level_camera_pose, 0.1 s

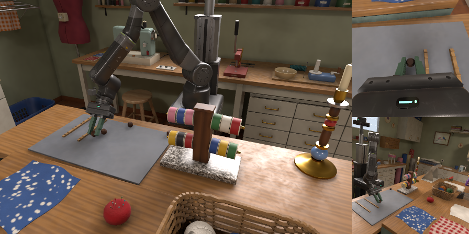R -339 532 839, -23 71 -67, -95 0 33, 23. Base. Camera 570, 0 48 88, 100 0 0
R415633460477571433405500533023 B500500500

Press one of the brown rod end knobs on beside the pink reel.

R417629459477570433405501533000
